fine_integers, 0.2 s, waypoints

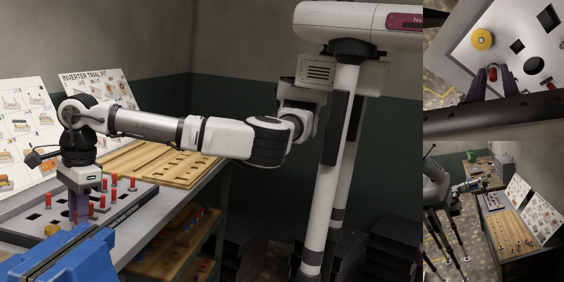R 535 518 906, -1 0 -100, 93 -37 -1, 26. Camera -30 1107 1294, 42 -87 -25, -89 -45 9
53538,51823,90615,-25933,-17628,110,2605

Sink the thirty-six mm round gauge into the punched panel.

53540,51825,91562,-25933,-17626,109,2605
